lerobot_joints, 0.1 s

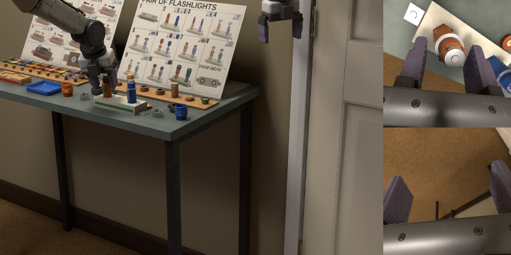R joints -48 3 0 132 0 -84 0, 103 -250 207, 0 -3 -100, 4 -100 3, 94. L joints 1 46 -61 96 24 -38 25, 256 237 74, 20 -25 -95, -51 -85 12, 46. Torso joints 761. Base. Camera -1505 541 609, 89 -29 -36, -31 -95 -1
{"right_j1.pos": -48.0, "right_j2.pos": 3.4, "right_j3.pos": -0.2, "right_j4.pos": 131.9, "right_j5.pos": 0.2, "right_j6.pos": -83.8, "right_j7.pos": 0.4, "right_grip.pos": 100, "left_j1.pos": 1.0, "left_j2.pos": 45.6, "left_j3.pos": -61.1, "left_j4.pos": 95.8, "left_j5.pos": 24.0, "left_j6.pos": -38.4, "left_j7.pos": 25.4, "left_grip.pos": 49, "t1.pos": 761.3, "forward.pos": 0.0, "left.pos": 0.0, "turn_left.pos": 0.0}

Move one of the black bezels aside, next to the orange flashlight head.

{"right_j1.pos": -48.0, "right_j2.pos": 3.4, "right_j3.pos": -0.2, "right_j4.pos": 131.9, "right_j5.pos": 0.2, "right_j6.pos": -83.8, "right_j7.pos": 0.4, "right_grip.pos": 100, "left_j1.pos": 1.0, "left_j2.pos": 45.6, "left_j3.pos": -61.1, "left_j4.pos": 95.9, "left_j5.pos": 24.0, "left_j6.pos": -38.4, "left_j7.pos": 25.4, "left_grip.pos": 56, "t1.pos": 761.3, "forward.pos": -0.1, "left.pos": 0.0, "turn_left.pos": 0.0}
